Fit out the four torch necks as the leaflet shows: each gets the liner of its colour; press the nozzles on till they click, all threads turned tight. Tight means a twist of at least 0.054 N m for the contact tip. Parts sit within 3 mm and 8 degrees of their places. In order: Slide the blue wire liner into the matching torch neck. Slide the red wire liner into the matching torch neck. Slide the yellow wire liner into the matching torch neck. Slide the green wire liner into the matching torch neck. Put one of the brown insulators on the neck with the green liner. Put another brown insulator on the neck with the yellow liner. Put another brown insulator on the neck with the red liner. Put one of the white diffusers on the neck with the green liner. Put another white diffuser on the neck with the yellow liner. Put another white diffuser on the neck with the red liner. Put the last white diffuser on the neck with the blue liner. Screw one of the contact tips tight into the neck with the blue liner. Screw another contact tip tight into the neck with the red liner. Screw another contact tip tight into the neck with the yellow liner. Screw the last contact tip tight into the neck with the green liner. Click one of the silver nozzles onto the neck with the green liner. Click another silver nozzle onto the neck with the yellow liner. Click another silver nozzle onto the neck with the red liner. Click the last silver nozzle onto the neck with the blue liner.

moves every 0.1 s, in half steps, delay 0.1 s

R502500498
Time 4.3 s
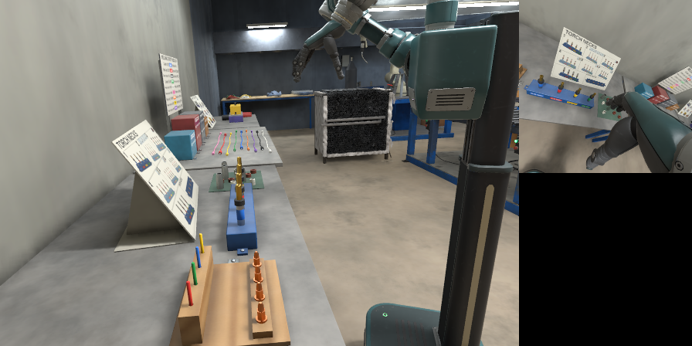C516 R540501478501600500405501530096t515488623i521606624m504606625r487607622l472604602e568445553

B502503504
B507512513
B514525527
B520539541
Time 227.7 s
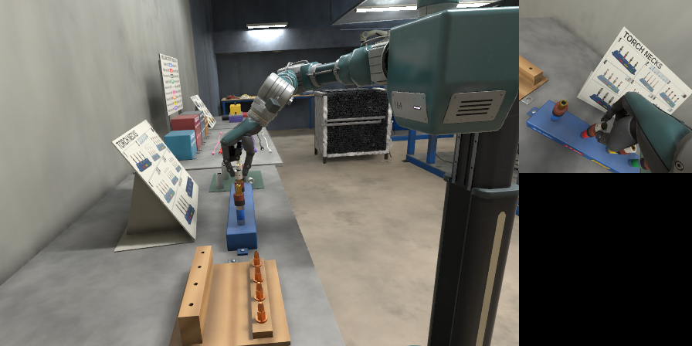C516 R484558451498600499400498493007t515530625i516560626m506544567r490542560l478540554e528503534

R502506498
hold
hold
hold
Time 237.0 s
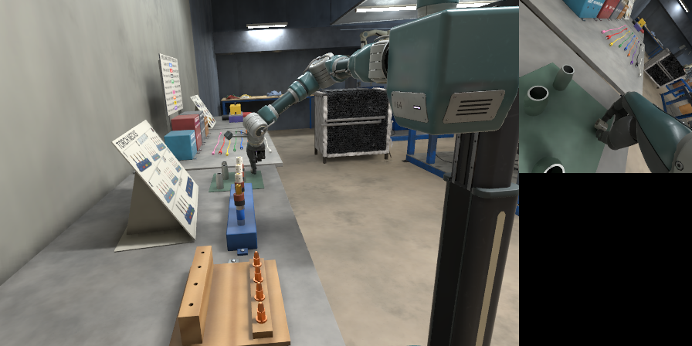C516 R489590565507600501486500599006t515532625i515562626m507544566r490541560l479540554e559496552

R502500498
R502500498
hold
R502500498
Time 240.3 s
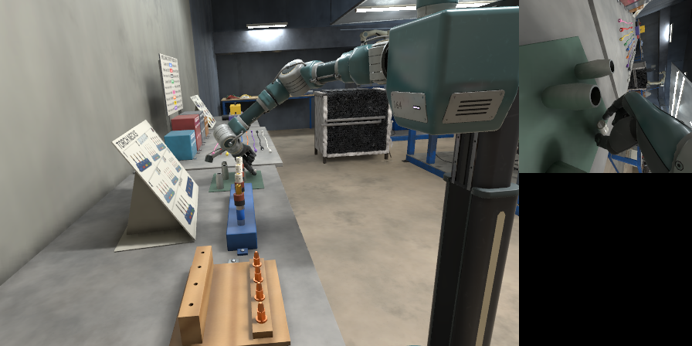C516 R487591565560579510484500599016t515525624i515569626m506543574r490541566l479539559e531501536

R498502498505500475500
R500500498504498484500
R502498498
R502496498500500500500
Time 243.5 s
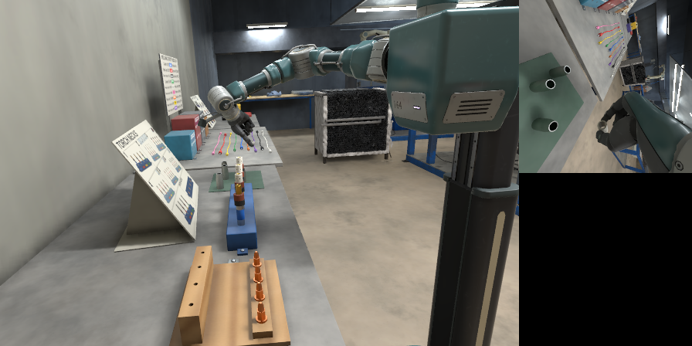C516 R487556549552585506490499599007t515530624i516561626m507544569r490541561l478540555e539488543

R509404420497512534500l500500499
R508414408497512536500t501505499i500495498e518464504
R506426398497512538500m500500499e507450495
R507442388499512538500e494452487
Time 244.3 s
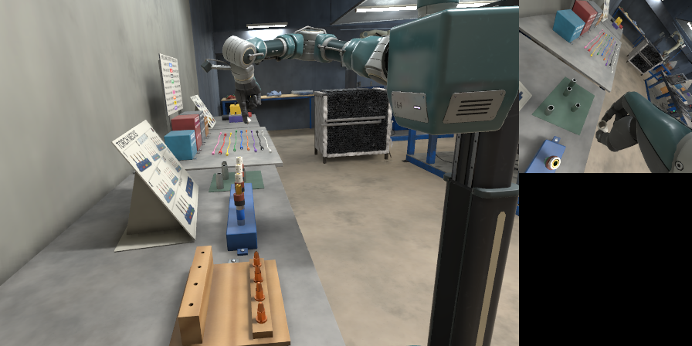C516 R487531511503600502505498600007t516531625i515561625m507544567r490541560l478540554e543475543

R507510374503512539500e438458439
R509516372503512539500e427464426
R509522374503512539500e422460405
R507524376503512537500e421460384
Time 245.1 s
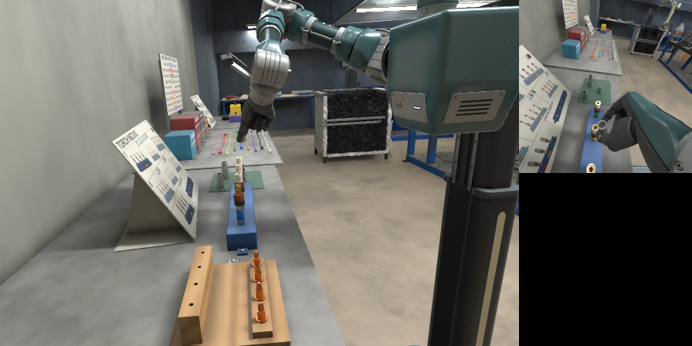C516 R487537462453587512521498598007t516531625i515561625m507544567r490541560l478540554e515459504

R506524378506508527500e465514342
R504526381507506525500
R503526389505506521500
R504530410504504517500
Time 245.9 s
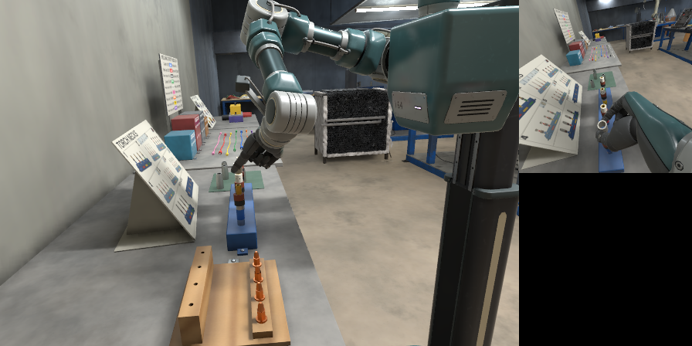C516 R487548427434572522529498596007t516531625i515561625m507544567r490541560l478540554e505470457

R502506498
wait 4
R502500500
hold
R502500500
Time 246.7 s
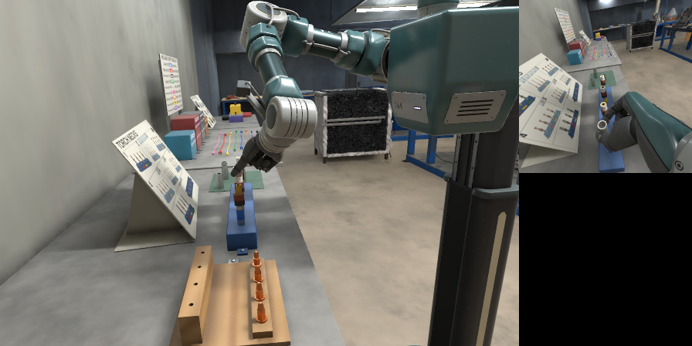C516 R487549427434572521529498596007t516531625i515561625m507544567r490541560l478540554e505472456

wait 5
R502504500498502500500
R502508502t499505498i500496499m500500501
R502516502498500498500
R502520500
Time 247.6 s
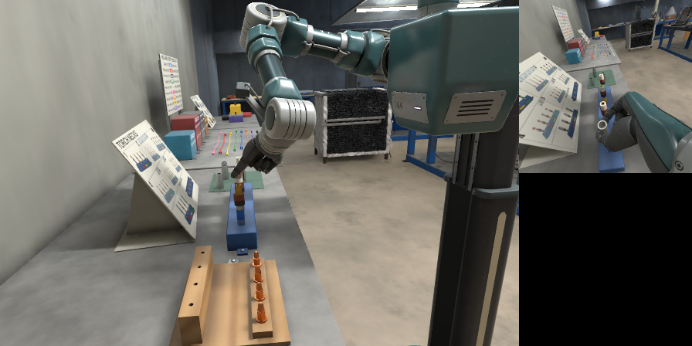C516 R487550428434572521530499596007t515531624i515561625m507544568r490541560l478540554e505473457

R502520500
R502520498
R502524498498500500500
R502530498e494530501
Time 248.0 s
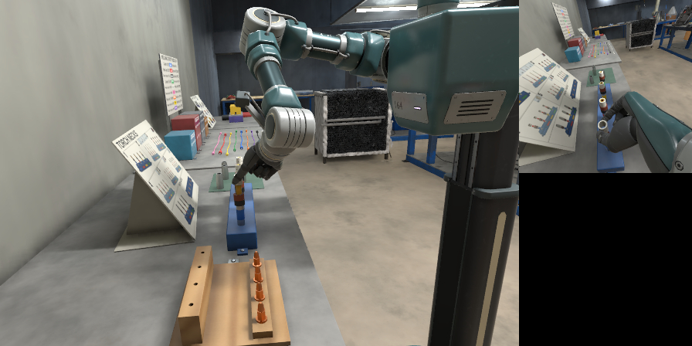C516 R487555428434573521529499596007t514531624i515561626m507544568r490541560l478540554e504475457

R502526500e494532501
R502520500e496524499
Re498512500
R502504498t501505499
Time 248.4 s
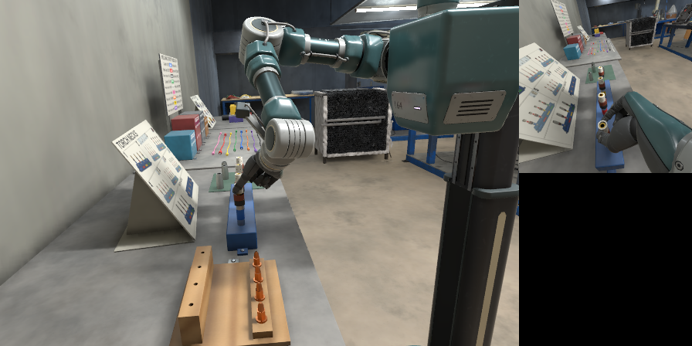C516 R487560428435573520529499596007t514531624i515561625m507544568r490541560l478540554e503480457

hold
hold
hold
R502500498t500502500i500498500
Rt499500500i500499500
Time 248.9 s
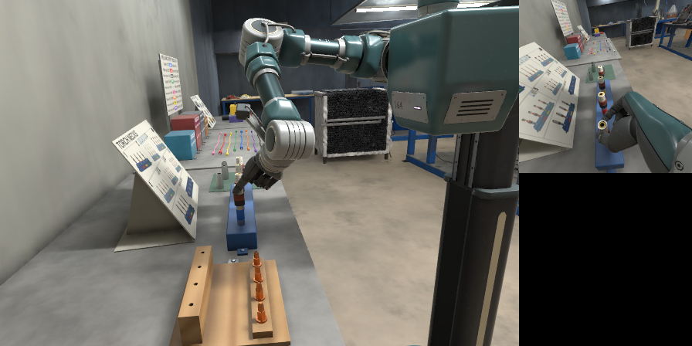C516 R487560428435573520529500596007t515531624i515561626m507544568r490541560l478540554e503481457

Rt500499500i500501500
Rt500498500i500502500
R502498500t500498500i500502500
R502494500t500497500i499503500
R502484498t500496500i499506500m500500502r500500502l500500502
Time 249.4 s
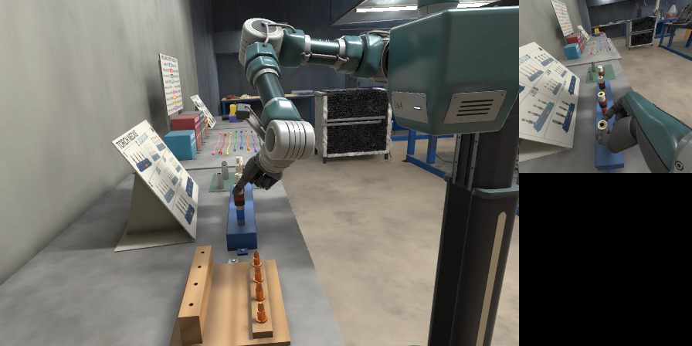C516 R487560428435573520529500596010t514528624i515563626m507544568r490541560l478540554e503481457

R503474496500498500500t501498500r500499503
R506464489501488496500m500500502r500498503l500500503
R509460479499474490500t500499500m499500502r500499503
R513470463498454482500m499500502l500500502
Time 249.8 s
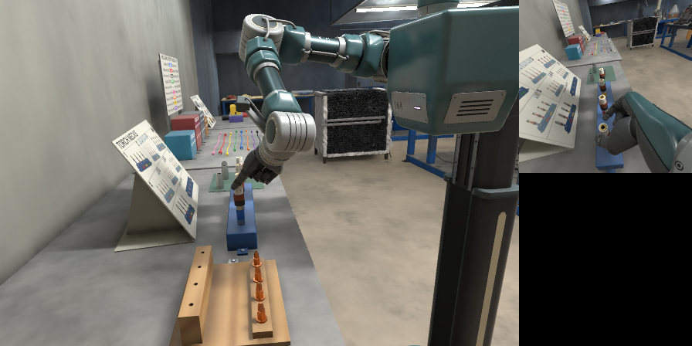C516 R487556427435574518526499596016t515525624i515569626m507544570r490540563l478540557e503477458

R515484452499438476500m500500502r500500502l501499502
R515498446502428472500m500500502
R513506445504424470500m500500502
R511516451510420471500
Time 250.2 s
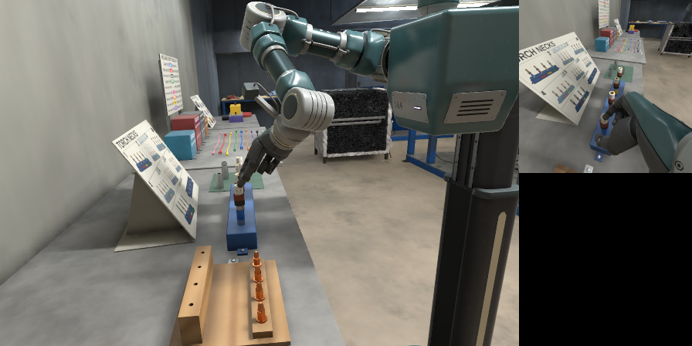C516 R490552418445583494488499599017t515525624i515569626m506544573r491540566l479539559e505471460

R510522455514420472500
R510528457518420474500e495510525
R508532459519420476500e487536537
R507538461523420479500e485548534
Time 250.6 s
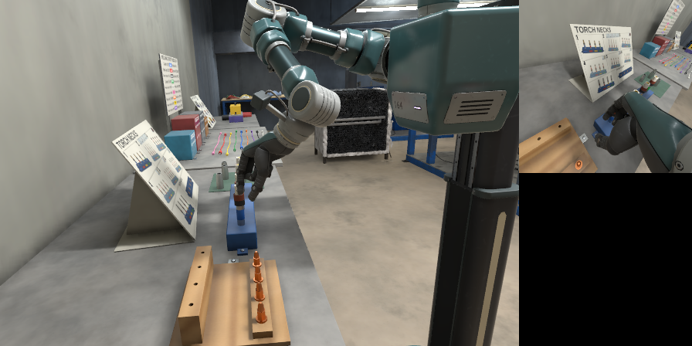C516 R493557408471593478438499578017t515525624i515569626m506544574r491540566l479539559e505469464

R507540461524420483500e486554528
R510544457528422488500e491540505
R510548457529424492500e492546497
R510552459527432496500e493542489
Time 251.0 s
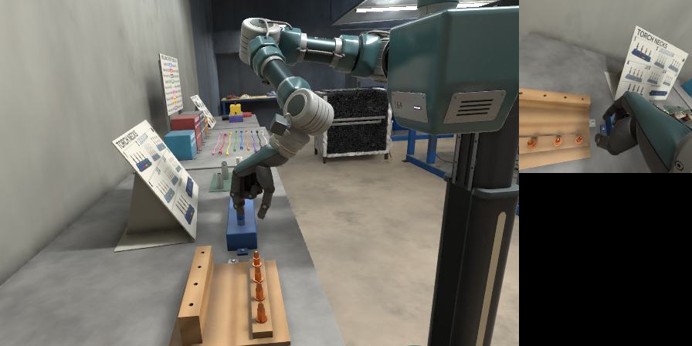C516 R495565400494599485406500534017t515525624i515569626m506544574r491540566l479539559e502478468

R509550465521444497500e496546487
R507540479512464500500e497542492
R505530491506482501500e498540500
R502514498502494500500e497520508
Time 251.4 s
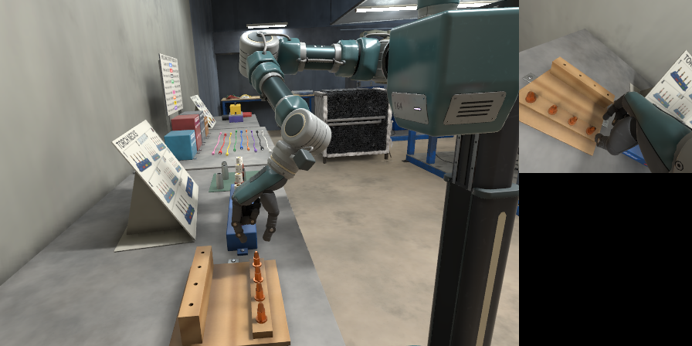C516 R496575394500600500400500495017t515525624i515569626m506544574r491540566l479539559e501487465

R502508498
hold
hold
hold
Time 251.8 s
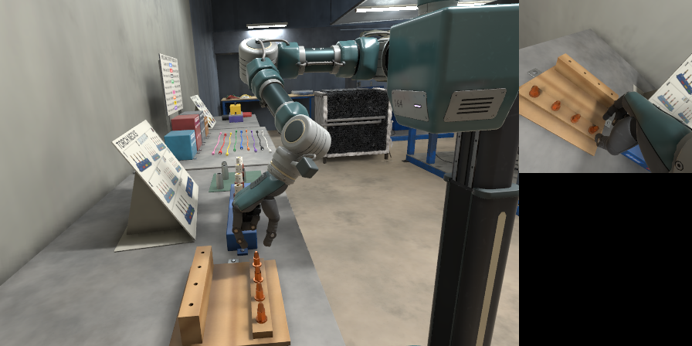C516 R496577393500600500400500492017t515525624i515569626m506544574r491540566l479539559e501490466

hold
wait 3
R500510500t500501500i500497499
R500520500t501504499i501493498m500500499r500501499l500500499
R502528500t500502500i500496500m500500501r499500500l500500501
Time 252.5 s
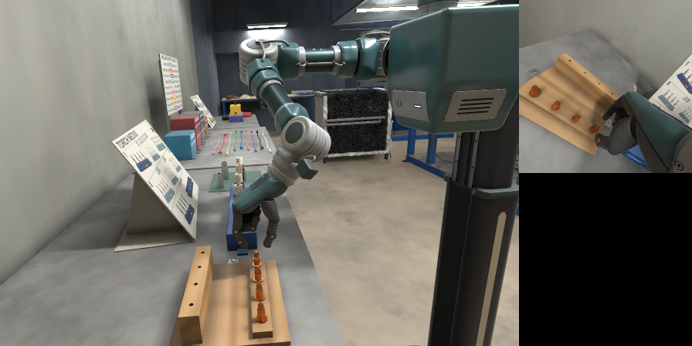C516 R496578394500600500400500492016t515525624i515568625m506544574r491540566l479539559e501490466

R502528498t500501500i500499500m500500501l500500501
R502528498t500504499i500496499m500500499r500500499l500500499
R502526500t500499500i500499500m500501500r500501500l501500500
R502520500t500502500i500497500m500500499l500500499
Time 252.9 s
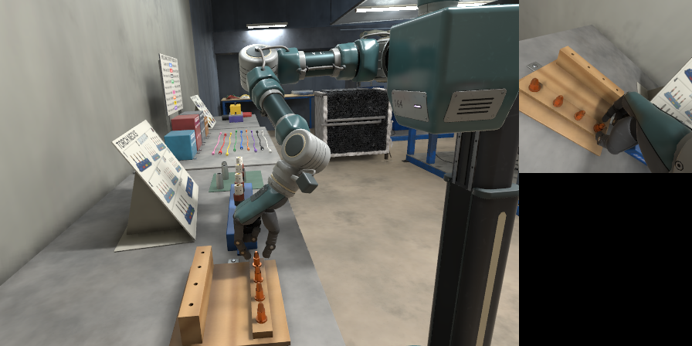C516 R496584394500600500400500492010t515529623i515563625m506543573r490540565l479539559e501494465

R500514498t501504499i501495499m500500497r500500497l500500498
Rt500499500i500501500m500500501r500500501l500500501
R502502498t500499501i500504501r500500501l500500501
Ri499505501
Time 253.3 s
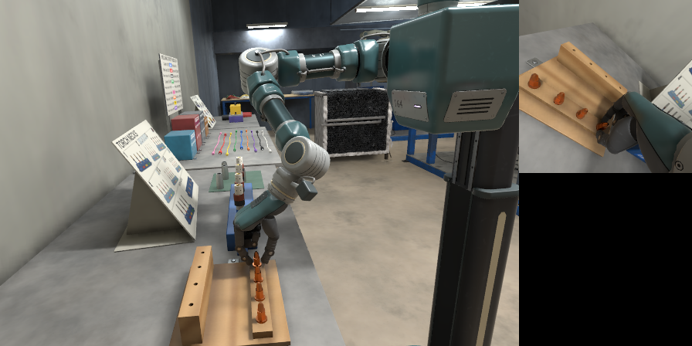C516 R496587394500600500400500492008t515529623i516562625m506544573r490540565l479539559e501496464

hold
hold
Rt500506500i500495500
hold
Rt500506500i501495500
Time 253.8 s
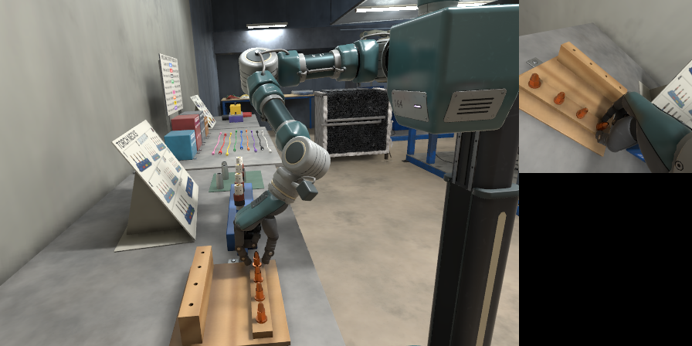C516 R496587394500600500400500492007t515531625i515563626m506544574r490540566l478539559e501496464

Rt500505500i501495500
Rt500505500i501495500
Rt500502499i500497499
Rt501506497i501494497m500500497r500500498l501500498
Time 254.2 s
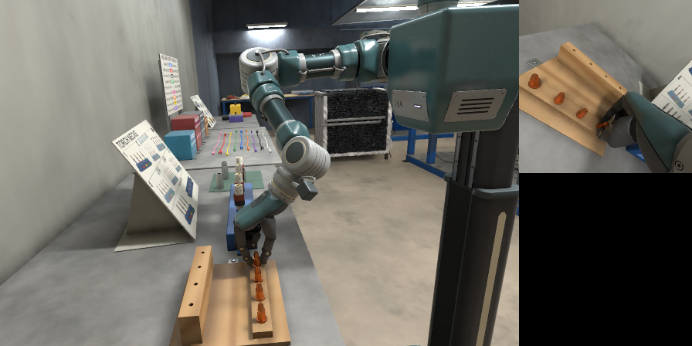C516 R496586394500600500400500492002t515535625i516559626m506544574r490540566l478539559e501496464

Rt501507497i501493497r500500497
R502492498t500509498i501493498m500500497r500500497l501500497
R502480500t500508498m500500497r500500497
R499456506500496502500m500500497r500500497l500500498
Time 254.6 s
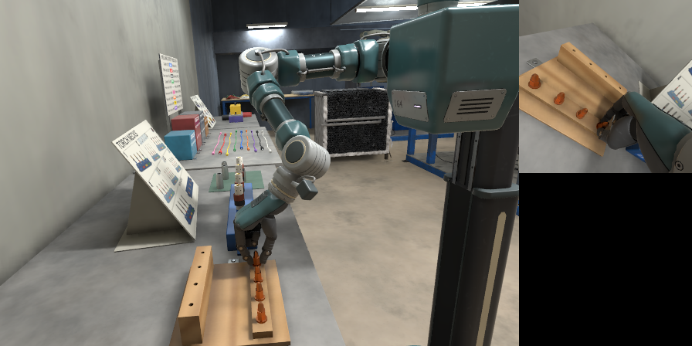C516 R496586394500600500400500492001t515536624i516559625m506544571r490540563l479539557e501496464

R498434518500488500500i501492498m500500497r500500497l500500498
R494410531500476500500
R490398543500466500500t501507498m500500497r500501498l500501498
R487392551500460500500
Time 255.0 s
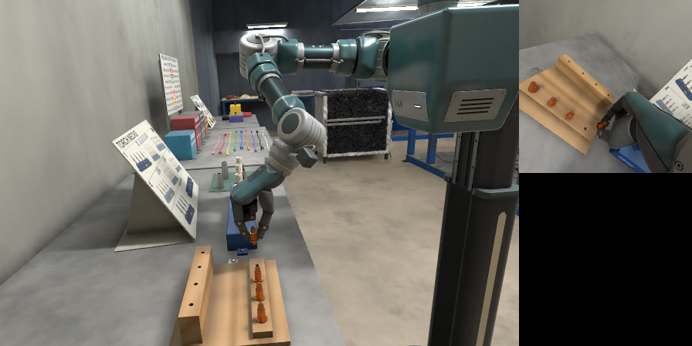C516 R495572398500600500402500481001t515536624i516558626m507544568r490540560l479539554e501486471

R487392555500456500500
R486398563500454500500m500500498r500501499l500501499
R482410572500456500500
R479436580500460500500
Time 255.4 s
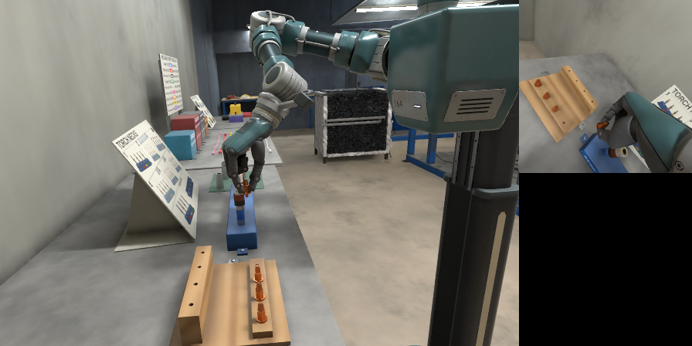C516 R492551410499600500412499453001t515536624i516558626m507544565r490541558l478541553e507469494

R477466584500466500500
R478498574502476500500
R485516552502484500500
R492522527
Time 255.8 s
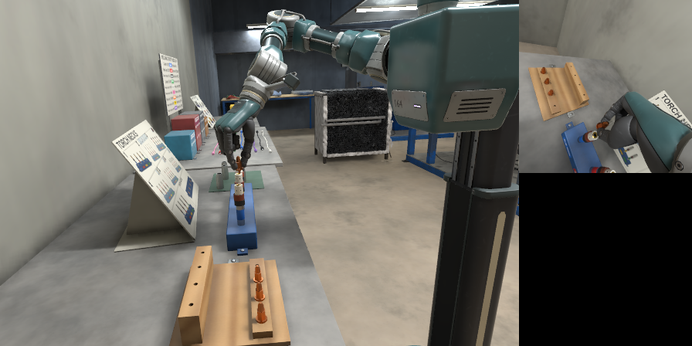C516 R487546426499600500424499436001t515536624i516558626m507544565r490542558l478541552e519465516

R499518510
R502510500
R502504498500500500500
R502502498
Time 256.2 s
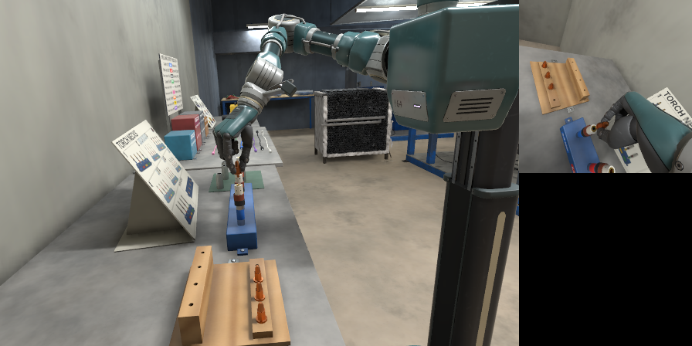C516 R486549428500600500425500434001t515536624i516558626m507544565r490542558l478541552e520467519

hold
hold
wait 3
R502502498498500502500
R502506498496500501500
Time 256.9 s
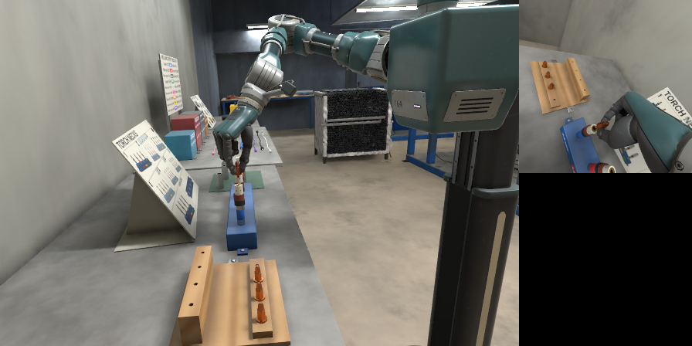C516 R486549428500600500425500434001t515536624i516558626m507544565r490542558l478541552e520468519

R502512498496500501500
R501516496496500503500
R503516496e499512504
R502516498
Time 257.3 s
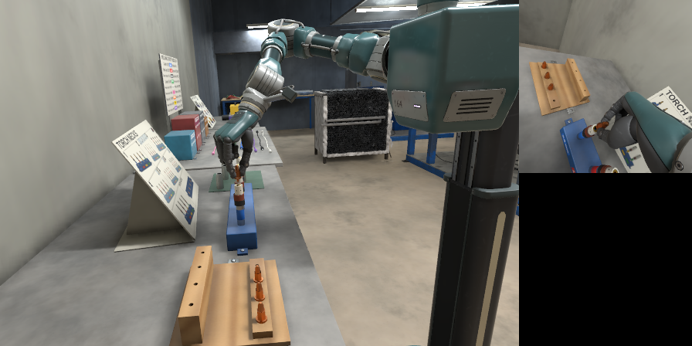C516 R486552428498600497425496434001t515536624i516558626m507544565r490542558l478541552e520471521

R502514498
R502512498
R502508498
hold
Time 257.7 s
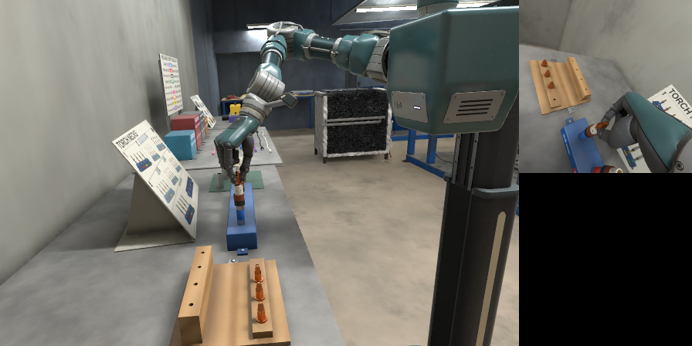C516 R486554428498600496425496434001t515536624i516558626m507544565r490542558l478541552e520472520

hold
R502502498500524498500
R502502498500554498500
R504502497502584500500e462512451
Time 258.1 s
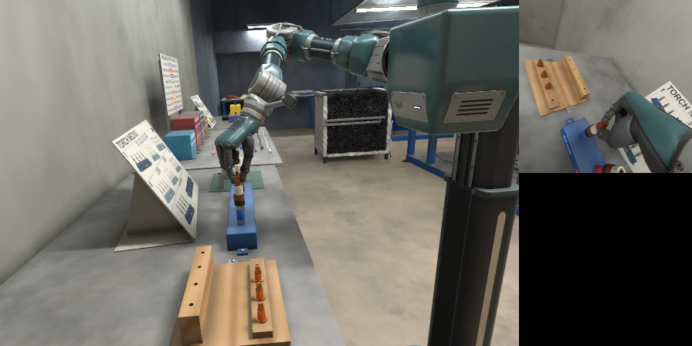C516 R486555428498600497419496442001t515536624i516558626m507544565r490542558l478541552e519473520

R504502497502606500500
R503502496502618500500
R503502496502620500500
R503502496502620500500e455520383
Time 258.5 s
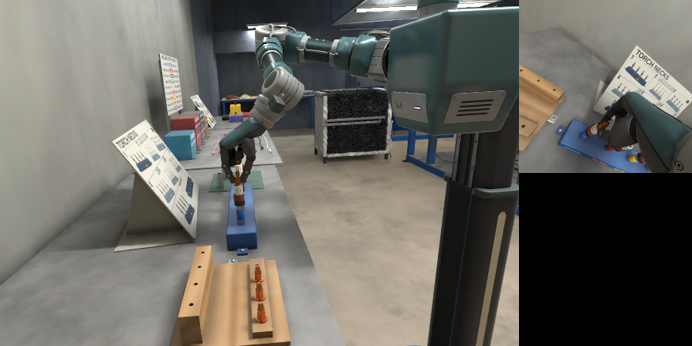C516 R486554428497600499400497509001t515535624i516558626m507544565r490542558l478541552e510476506

R503502496502620500500e467506385
R503502496502620500500e484470383
R503500496502620500500t503507498r499501499e495458390
R503500496502620500500
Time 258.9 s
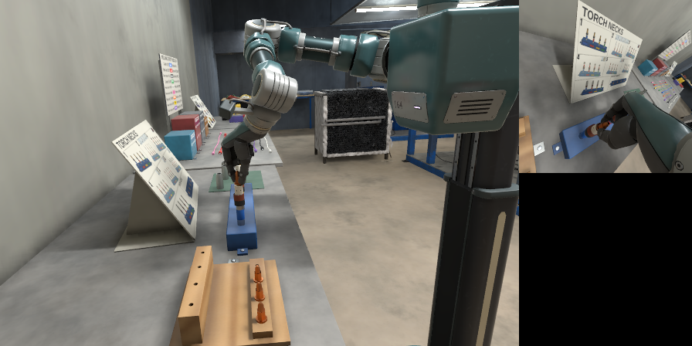C516 R486554428497600502439496579001t514535624i516558626m507544565r490542558l478541552e504476484

R501500496502620498500e493520449
R501502496500620498500
R501502496500620500500
R501500496500620500500
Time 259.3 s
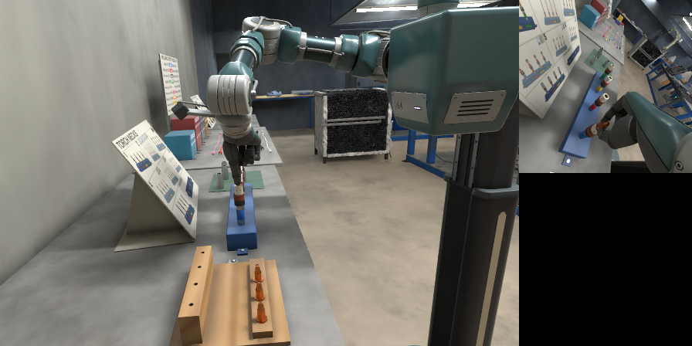C516 R486554428501600505516495599001t515536624i516558626m507544565r490543557l478541552e503476472

R500500498500620500500
R498500498500620500500
R498500498500620500500e500522544
R498500498498620500500
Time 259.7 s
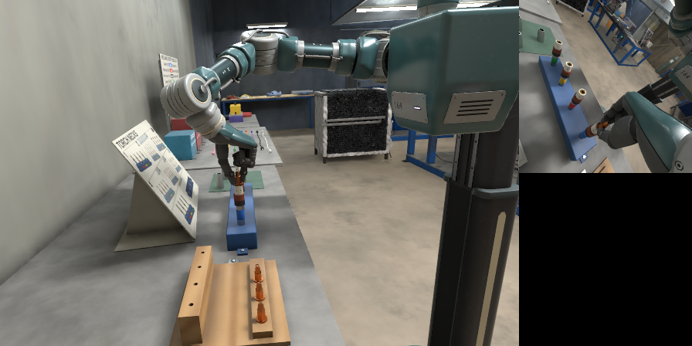C516 R486555428504600504583494556001t515536624i516559626m507544565r489543557l478541552e501483475

R498500500498620500500
R500500500498622500500
R500500500498622500500
R500500500498620500500
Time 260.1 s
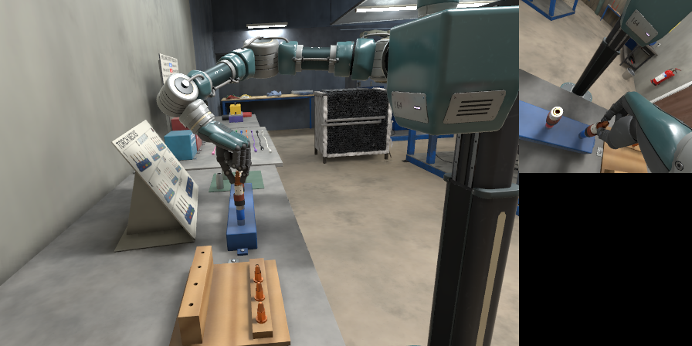C516 R486555428506600501597495478001t516536624i516559626m507544565r489543557l478541552e503486489

R500500500500620502500
R500500500500620502500
R500500502498620502500
R500500502498612500500
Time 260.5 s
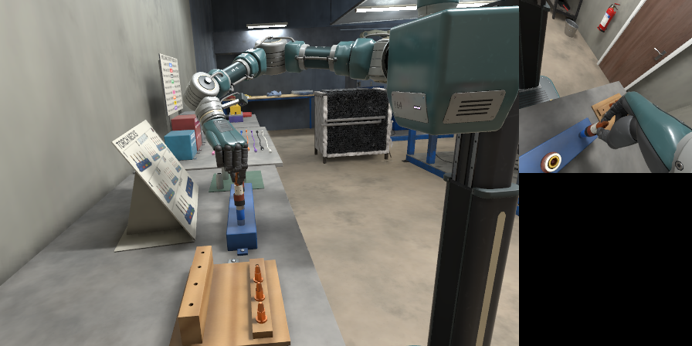C516 R486555428504600498551496414001t516536624i516559626m507544565r489543557l478541552e510484510

R502500500498602502500
R502500500498578502500
R502498500498542502500
hold
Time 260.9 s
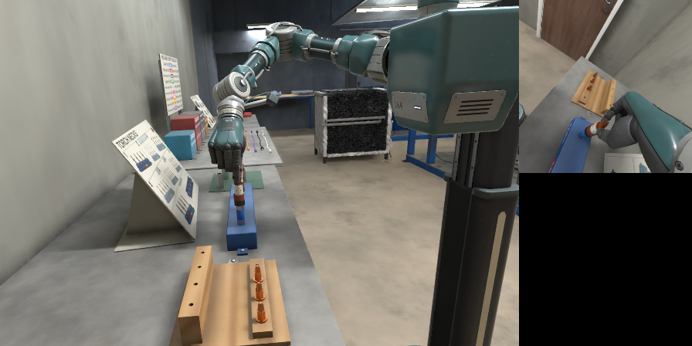C516 R486555428502600496491496401001t516536624i516559626m507544565r489543557l478541552e518473519

hold
hold
R500498498500486500500t500503499i501496498
R500498498502470500500t499500500i500499500
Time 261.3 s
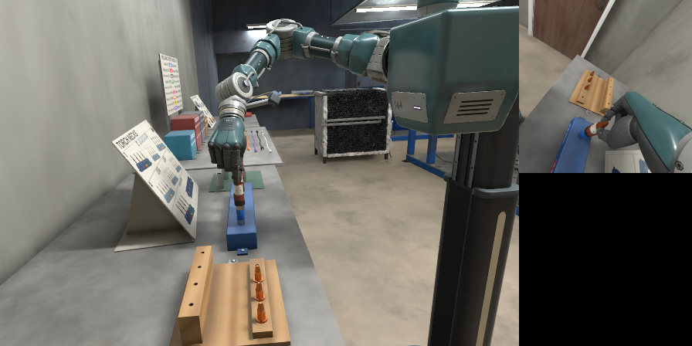C516 R486555428501600496489496401001t517536624i516559626m507544565r489543557l478541552e519471519

R500500498504444501500t500499500i500501500
R503498496504422503500t500498500i500501500
R503500494502402502500t500497500i500501500
R503500494502392500500t500497500i500502500
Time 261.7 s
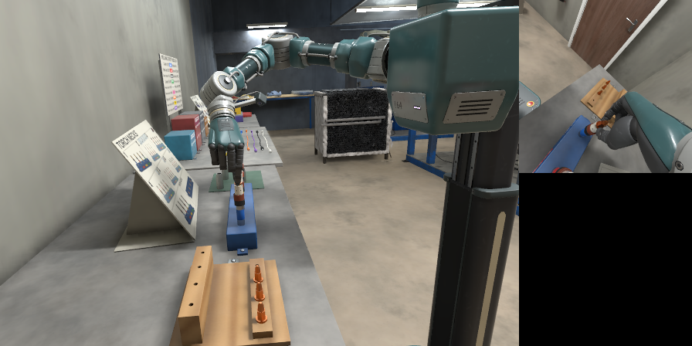C516 R486555428502600498531498405004t517534624i516561626m507544565r489543557l478541552e516480517

R504500497502386500500i500502499e451524411
R504498497502386502500
R504496497501386504500
R504498497501386504500t499499500m500500502r500498503l500500502
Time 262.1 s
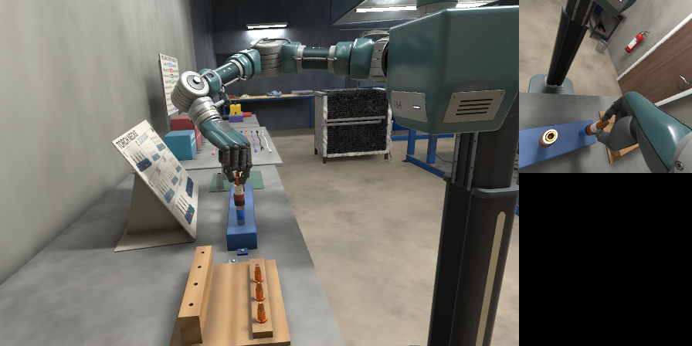C516 R486555428502600499589498454007t517532624i516563625m507544564r489543557l478541552e507485502

R504500497504386503500m500497504r500499504l500500503
R504500499504386503500m500499507r500499504l501498505
R502500498502384502500e490480422
R502498500502384502500r500500502l500500502e497458429
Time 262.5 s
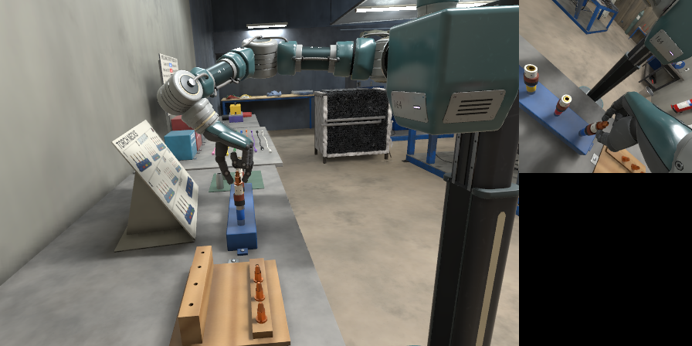C516 R486554427501600499595499530007t516531624i516564625m507542570r490541562l478540557e502486485

R502498498502386502500m500500502r500500502l500500502
R502498498502386502500m499500502r500500502
R502500500502386502500r500500502e505472480
R502500500502386502500m500501502l501500501
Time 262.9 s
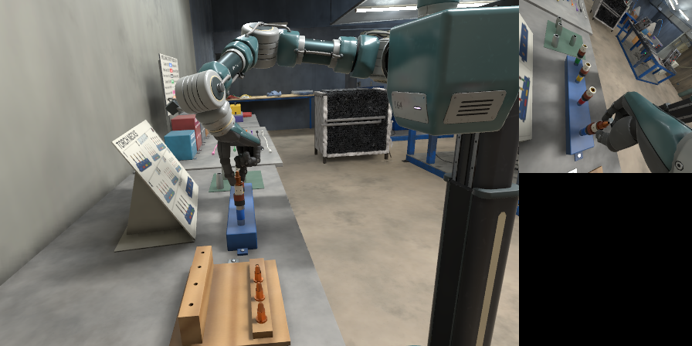C516 R486554427501600499546500589008t516531624i516564625m506543573r490541564l478539559e502479475

R504498499502386500500r500500501
R504498499502386500500i499499500r500499501
R504500501500386500500e512464532
R502500500500388500500i500499500
